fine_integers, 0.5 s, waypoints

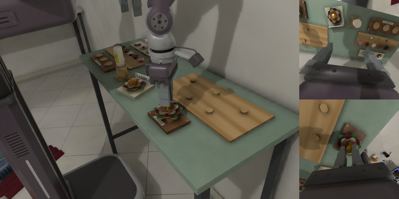R 270 -342 73, -1 1 -100, -77 -64 0, 19. L 349 -22 257, 0 0 -100, 0 100 0, 94. Base. Camera -4 -791 423, 37 75 -55, 86 -50 -11
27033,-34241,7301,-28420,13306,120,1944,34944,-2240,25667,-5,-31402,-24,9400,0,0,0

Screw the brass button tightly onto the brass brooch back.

27111,-34259,6482,-28414,13318,116,0,34961,-2259,25662,-4,-31411,-10,9400,-6,-4,-2
